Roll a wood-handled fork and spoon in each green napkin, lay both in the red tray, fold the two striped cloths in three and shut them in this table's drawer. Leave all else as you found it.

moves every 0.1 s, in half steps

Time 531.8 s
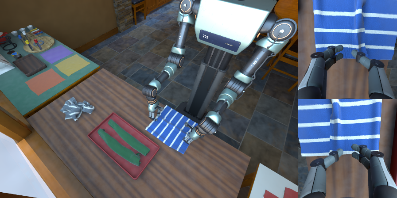C551 R516724388521596483438499422020t500481645i512518646m488519647e550659462 L564724349479596517563500578020t500519646i512482647m488482646e629659399

R501500502
R501498502 L501498502
hold
Lt500504501i500496501m500495501
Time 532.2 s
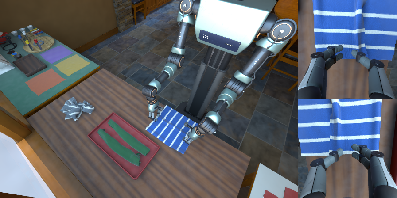C551 R516724388521596483438500422020t500481645i512518646m488519647e550659462 L564724349479596517563500578020t500519646i512482647m488482646e629659399

Lt500526504i500474504m500474504
Lt500554498i500444498m500453501
Lt500570484i500435489m500430486
Lt500558477i500441479m500440480
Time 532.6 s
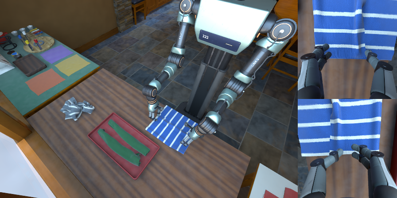C551 R516724388521596483438500422020t500481645i512518646m488519647e550659462 L564724350479596517563500578113t500567646i512435648m488439649e629659400

Lt500535480i500462481m500460481
Li500480487m500481487
Lt500507494i500493494
Lt500503496m500497497
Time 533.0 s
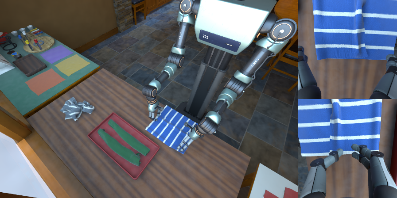C551 R516724388521596483438500422020t500481645i512518646m488519647e550659462 L564724350479596517563500578126t500600628i512398630m488399629e629659399

Lt500502497
Rt500495502i500504502m500504501
Rt500474504i500526504m500525503
Rt500446498i500547501m500555498
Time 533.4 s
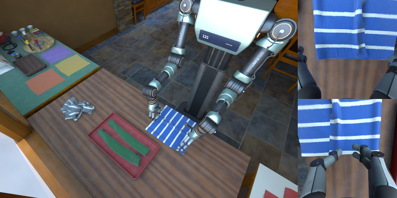C551 R516724388521596483438500422033t500474648i512524649m488524648e550659462 L564724350479596517563500578126t500601626i512399629m488398629e629659399

Rt500431484i500568487m500565489
Rt500442477i500556483m500559480
Rt500465480i500538482m500538480
Ri500521486
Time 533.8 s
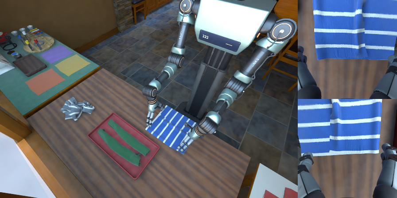C551 R516724388521596483438500422126t500408634i512588639m488590638e550659462 L564724350479596517563500578126t500601626i512399629m488398629e629659399

hold
Rt500495495
Rt500498497
Rt500501500i500499501m500499501 Lt500499501i500501501m500501501
Rt500506504i500494504m500495504 Lt500494505i500505504m500505504
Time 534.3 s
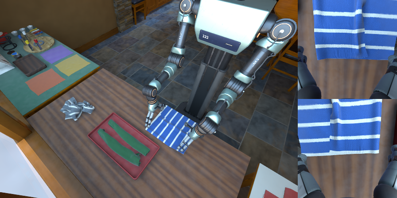C551 R516724388521596483438500422126t500399626i512601629m488602629e550659462 L564724350479596517563500578126t500601626i512399629m488398629e629659399

Rt500502502i500498502m500498502 Lt500499501i500501501m500501501
Rt500508506i500494505m500493505 Lt500493505i500506504m500506504
Rt500501501i500499501m500500499 Lt500500501i500501500m500501500
Rt500506505i500494504m500496503 Lt500495504i500502502m500502502
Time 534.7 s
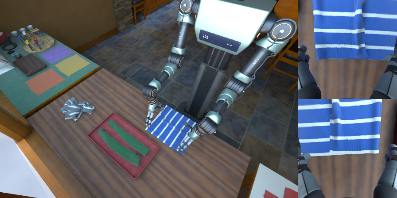C551 R516724388521596483438500422126t500404630i512597633m488597633e550659462 L564724350479596517563500578126t500597630i512403632m488403632e629659399

Rt500498499i500502498m500502499 Lt500502499i500499499m500499499
Rt500497498i500502498m500501499
hold
hold
hold
